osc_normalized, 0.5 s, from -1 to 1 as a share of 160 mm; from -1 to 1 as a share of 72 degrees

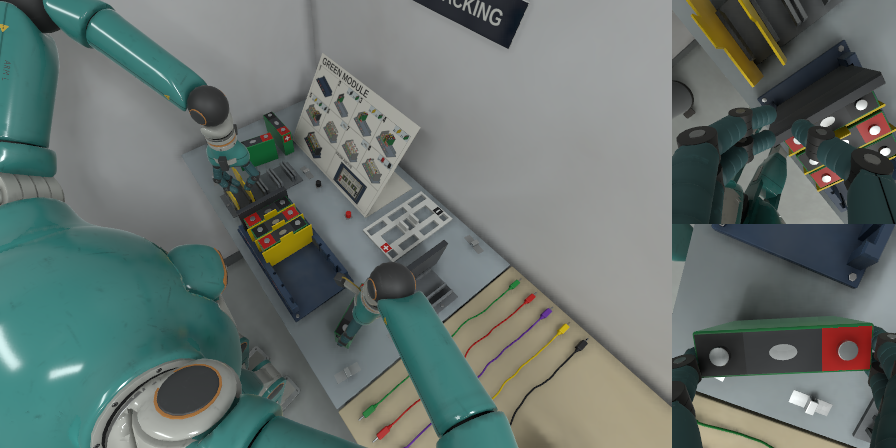R 320 -266 83, -4 21 -98, 99 17 0, 126, tips 0 -72 146, 12 70 147, -12 71 147. L 363 141 177, 0 4 -100, 62 -79 -3, 12, tips 0 15 145, 12 -14 147, -12 -14 147. Base. Camera 142 -369 770, 40 36 -84, 64 -77 -2

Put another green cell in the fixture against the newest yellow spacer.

[0.047, 0.447, 0.424, -0.003, 0.005, -0.113, -0.75, 0.000, 0.000, 0.000, 0.000, 0.000, 0.000, 0.000, 0.000, 0.000, 0.038, 0.609, -0.160, -0.013, 0.005, 0.458, 0.80, 0.000, 0.000, 0.000, 0.000, 0.000, 0.000, 0.000, 0.000, 0.000, 0.000, 0.000, 0.000]
